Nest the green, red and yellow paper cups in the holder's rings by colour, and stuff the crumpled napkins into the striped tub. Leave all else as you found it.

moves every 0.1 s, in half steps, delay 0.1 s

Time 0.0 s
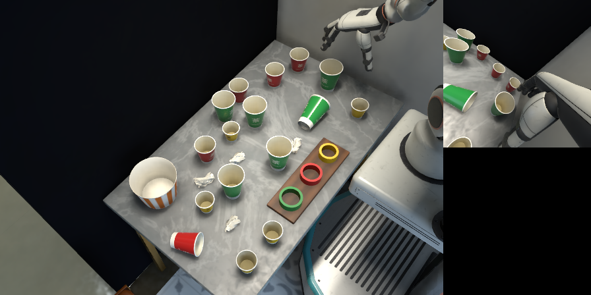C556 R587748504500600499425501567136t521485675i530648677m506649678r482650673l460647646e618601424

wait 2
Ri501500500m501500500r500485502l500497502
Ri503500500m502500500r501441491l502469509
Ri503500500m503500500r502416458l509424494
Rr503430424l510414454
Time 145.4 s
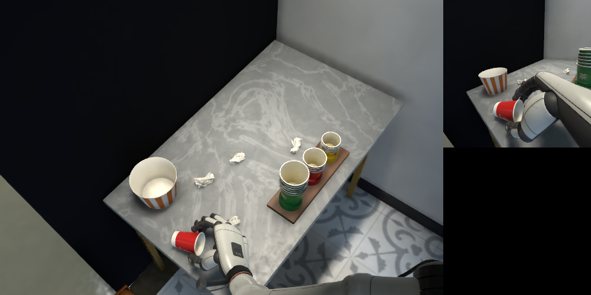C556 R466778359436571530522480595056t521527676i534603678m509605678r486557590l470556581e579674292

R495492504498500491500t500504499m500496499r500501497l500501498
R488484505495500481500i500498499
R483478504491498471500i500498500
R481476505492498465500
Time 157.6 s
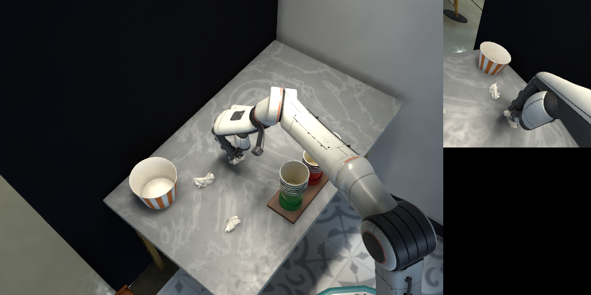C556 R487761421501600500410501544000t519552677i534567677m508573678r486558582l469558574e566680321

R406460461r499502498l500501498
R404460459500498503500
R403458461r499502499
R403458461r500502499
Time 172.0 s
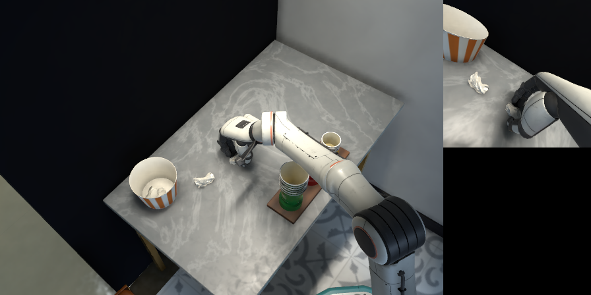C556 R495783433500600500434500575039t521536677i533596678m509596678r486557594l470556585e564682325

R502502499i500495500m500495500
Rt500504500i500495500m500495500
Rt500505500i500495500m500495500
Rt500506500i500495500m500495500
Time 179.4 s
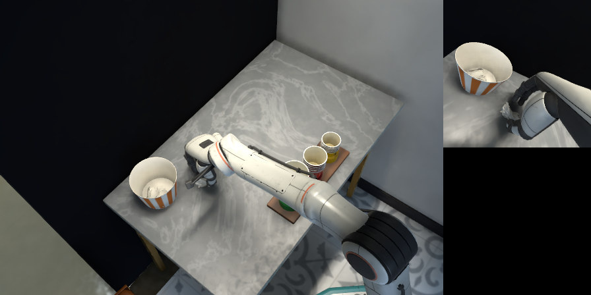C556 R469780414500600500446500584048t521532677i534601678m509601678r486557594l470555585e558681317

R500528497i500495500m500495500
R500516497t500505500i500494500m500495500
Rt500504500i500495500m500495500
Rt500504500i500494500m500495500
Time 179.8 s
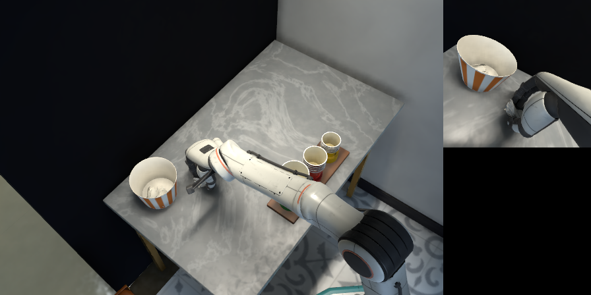C556 R469783413500600500446500584035t521537677i534593678m509594678r486557594l470555585e557681317

Rt500505500i500494500m500495500
Rt501506500i500494500m500495500
R501504502t501507500i500494500m500495500
Rt501508499i500494500m500494500
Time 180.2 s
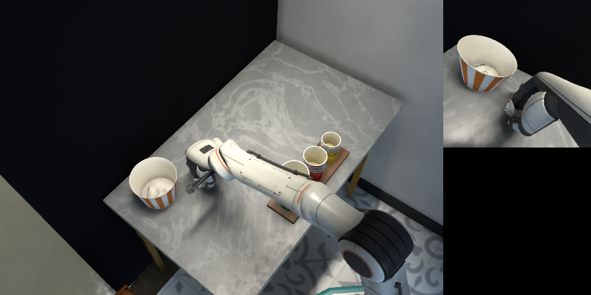C556 R469783413500600500446500584026t521540678i534586678m509588678r486557594l470555585e557681317

Rt500509499i500494500m500494500
Rt500509499i500494500m500494500
Ri500494500m500494500
Rt500507499i500493499m500494499
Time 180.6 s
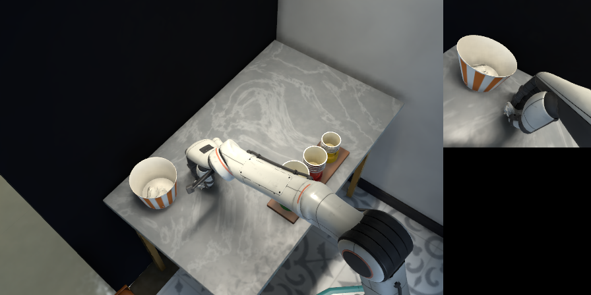C556 R469783413500600500446500584013t521546677i534579679m509581678r486557594l470555585e557681318

Rt500508499i499493499m500494499
Ri499493499m500494499
Rt500509499i499494499m500495500
Rt500505499i500494499m500495500
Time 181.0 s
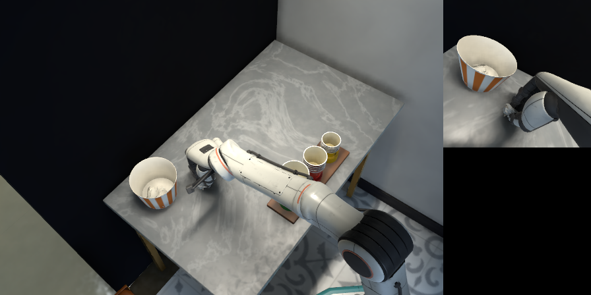C556 R469783413500600500446500584006t521547678i534574679m509575678r486557594l470555585e557681317

R503488500500502500500m500494500
R503464500t501513497i498495498m500496498r500501499l500500499
R502430499501502502500t502520495i497492497m499493496r500500496l500501497
R502404499t503527492i496489496m499491494l501501496
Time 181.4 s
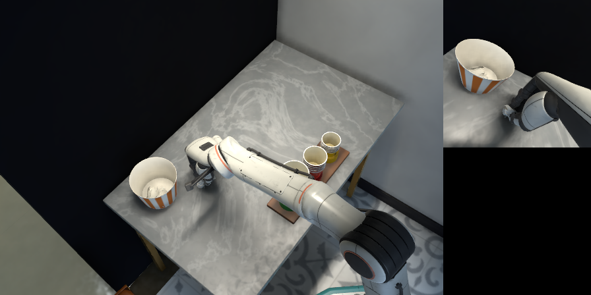C556 R469776414500600500447500585000t521550677i534572678m509572678r486557592l470555583e559680316

R495394497500502500500r500500496l501501496
R485398494499504498500t502523492m499490495r500500496l501501496
R465410485t502523492i496487495r500500496
R443426477500502500500r500501496l501501497
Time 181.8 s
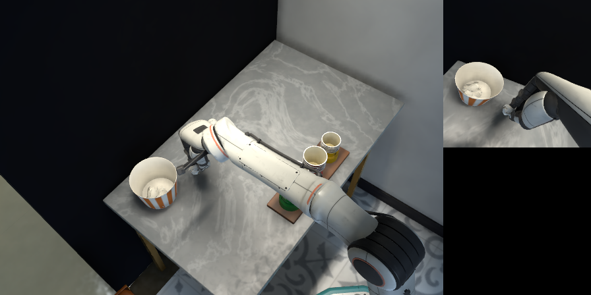C556 R465755412500600500449500586000t521553677i534572679m509572678r486557587l470557578e560679313

R420452472500502500500r500501496l500501497
R411474470500504500500r500501496l500501497
R405492467r500501496l500501497
R404500465500502500500l500501497
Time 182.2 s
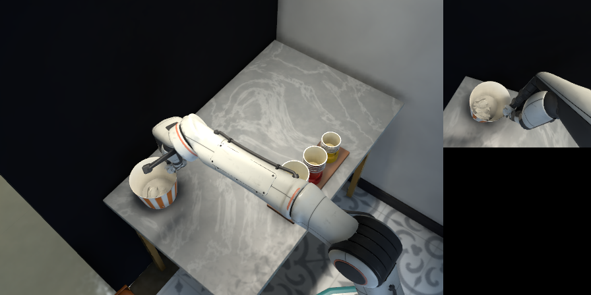C556 R446748406500600500451500587000t521553677i534572679m509572678r486558582l470558575e549684316

R422510471r499502498
R444518479
R470514489500502503500r499502499
R490506498r500502499
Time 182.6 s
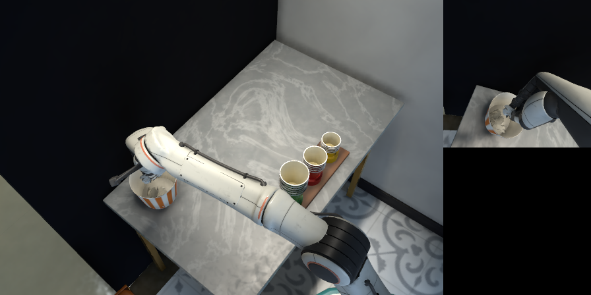C556 R433751401501600500453500588000t521553677i534572679m509572678r486560580l469559573e540688318

hold
R503498500
hold
R502512499
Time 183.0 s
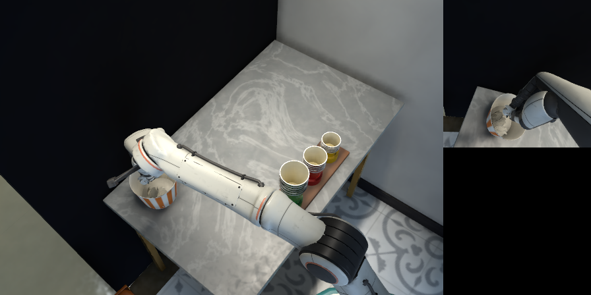C556 R433751401500600500453500588000t521553677i534572679m509572678r486561580l469559572e540688318

R502530499
R502552499t502518494i498492497m499493496r500500501l500500501
R503564500t501505497i501507501m500504498r500498506l502497504
R503560500t501493499i500514500m500514499r500496511l502496508
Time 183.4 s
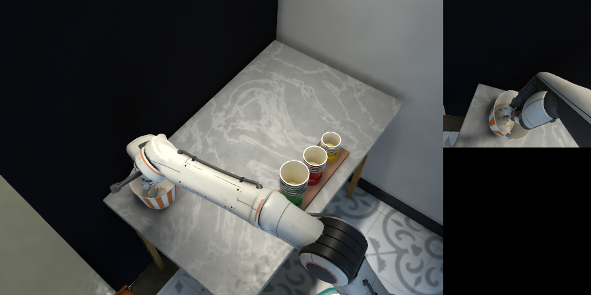C556 R433761401500600500453500588000t521554677i534574679m509574678r486560582l469558574e540689318

R502548499t500490500i500515500m500515500r500498507l501498507
R502528499t500489501i499517500m500513500l500499504
Rt500494501i499506499m500506501r500500503l500500503
R501498502t500499500m500501500
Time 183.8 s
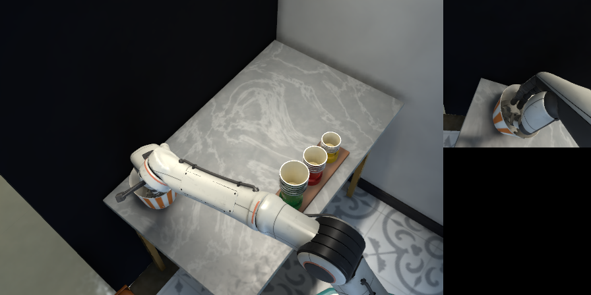C556 R433769401500600500453500588027t521543677i534593679m509591678r486558590l470555581e540689318

Ri500497499l500500503
Rr500500503l500500502
Rm500499500
R504490499
R509464498
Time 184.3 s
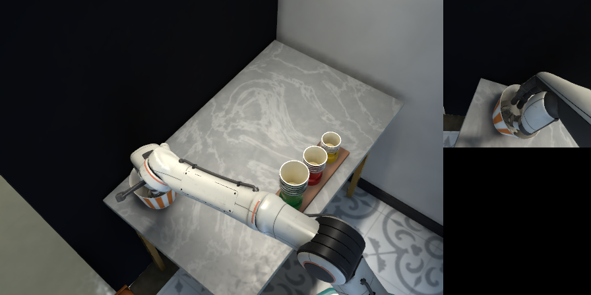C556 R433768401500600500453500588025t521544676i534590678m509589678r486557594l470555584e540689318

R519436498t500496500i500504500m500504500
R539416494t500490500i500510500m500510500
R562412490t500485500i500514500m500515500
R579418489t500483500i500517500m500517500
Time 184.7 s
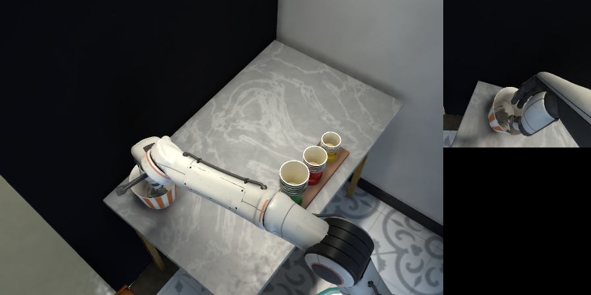C556 R439755400499600500453499588038t521537677i534596678m509596678r486557594l470555584e547684315

R591426488t500482500i500517500m500517500
R594432485t500482500i500517500m500517500
R597434485t500482500i500517500m500517500
R598438487t500482500i500517500m500517500
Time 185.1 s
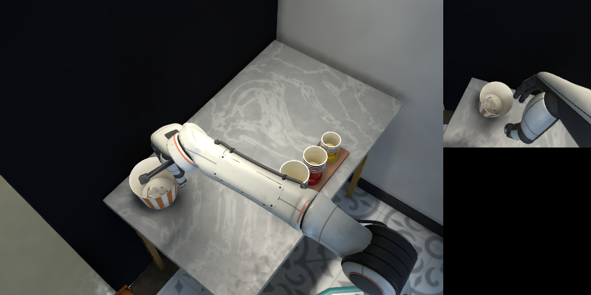C556 R457739398499600501453499588082t521515677i534618678m509618678r486557594l470555584e563677306

R594448488t500482500i500516500m500517500
R579472489t501485500i500514500m500516500
R558496491t500490500i500509500
R530506496t500496500i500505500
